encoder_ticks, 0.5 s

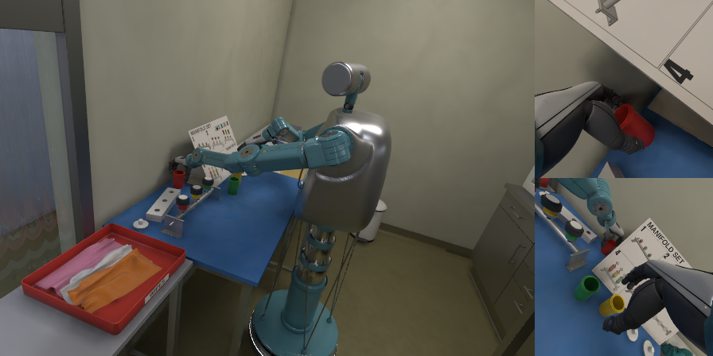R joints 46 34 -54 129 25 -95 56, 433 -114 168, 5 1 -100, 98 17 5, 75, tips 15 2 124, 21 92 125, 4 92 125. L joints 66 -2 -63 26 36 -24 22, 708 49 57, 26 -8 -96, -92 28 -27, 68, tips 15 -5 125, 21 -88 126, 4 -88 126. Torso joints 383. Base. Camera 3 1214 724, 22 -88 -41, -93 -31 17
2576,2439,1433,3520,2330,963,2682,75,15,2,124,21,92,125,4,92,125,2797,2023,1329,2343,2455,1773,2296,68,15,-5,125,21,-88,126,4,-88,126,383,0,0,2048

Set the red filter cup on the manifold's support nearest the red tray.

2576,2439,1433,3520,2330,964,2682,75,15,2,124,21,92,125,4,92,125,2802,2010,1331,2312,2472,1787,2274,62,15,-9,125,21,-84,126,4,-83,126,383,0,0,2048
